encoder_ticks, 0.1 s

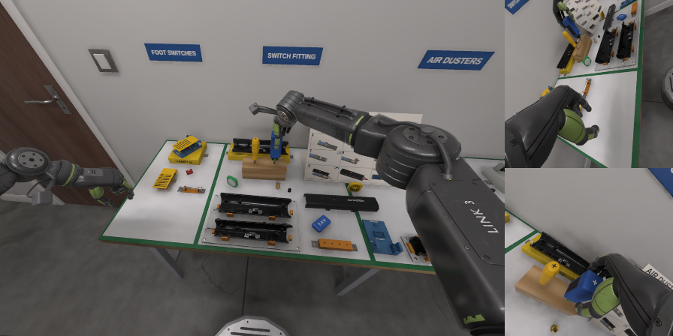R joints 92 8 -101 50 69 -55 55, 701 -41 199, 3 4 -100, 100 -2 3, 66, tips 15 6 124, 21 87 125, 4 87 126, -13 87 121, -28 89 109. L joints 34 85 -44 92 116 -57 -57, 420 442 146, 0 1 -100, -63 77 1, 18, tips 15 -24 124, 15 -70 125, 6 -43 74, -10 -40 66, -22 -39 60. Torso joints 458. Base. Camera 105 9 630, 71 5 -70, 7 -100 0
3094,2137,901,2620,2832,1421,2671,66,15,6,124,21,87,125,4,87,126,-13,87,121,-28,89,109,2438,3020,1550,3094,3369,1400,1400,18,15,-24,124,15,-70,125,6,-43,74,-10,-40,66,-22,-39,60,458,0,0,2048

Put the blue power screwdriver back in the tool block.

3100,2139,905,2624,2834,1415,2669,66,16,5,124,21,87,125,4,87,126,-13,87,121,-28,90,109,2438,3021,1550,3094,3369,1400,1400,18,15,-23,124,15,-70,125,6,-43,74,-10,-40,66,-22,-39,60,458,0,0,2048
